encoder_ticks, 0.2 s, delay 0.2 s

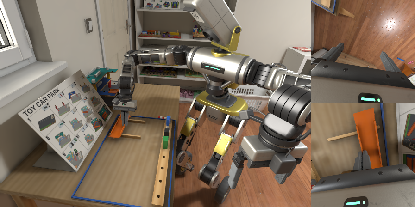R joints 69 65 -80 111 -105 69 12, 445 -263 42, 23 15 -96, 57 -83 0, 3. L joints 109 46 -97 66 99 -101 69, 531 348 240, 0 0 -100, -75 66 0, 110. Torso joints 288. Base. Camera 901 355 613, -64 -57 -51, -67 74 2
2828,2793,1142,3314,853,2835,2184,3,3286,2576,943,2798,3178,898,2828,110,288,0,0,2048

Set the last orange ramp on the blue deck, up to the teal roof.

2844,2819,1158,3335,878,2856,2173,0,3286,2577,943,2798,3178,898,2828,110,288,0,0,2048
